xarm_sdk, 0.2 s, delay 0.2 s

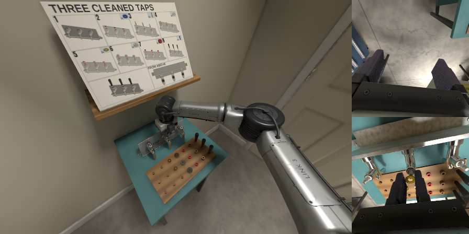R 617 -106 944, 6 2 -100, 31 -95 0, 19. L 357 353 1175, 0 0 -100, 0 -100 0, 94. Base. Head -19 44. Camera 238 -27 1420, 68 -23 -69, -32 -95 0
right.set_servo_cartesian([616.8, -105.7, 943.5, -179.7, -3.8, 18.0])
right.set_gripper_position(172)
left.set_servo_cartesian([356.5, 353.2, 1174.9, -180.0, 0.0, 0.1])
left.set_gripper_position(850)
base.move(0.0, 0.0, 0.0)
head.move(-18.8, 43.9)

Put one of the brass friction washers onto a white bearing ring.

right.set_servo_cartesian([617.3, -105.9, 941.5, -179.9, -3.2, 18.0])
right.set_gripper_position(138)
left.set_servo_cartesian([356.5, 353.1, 1174.9, -180.0, 0.0, 0.1])
base.move(0.0, 0.1, 0.0)
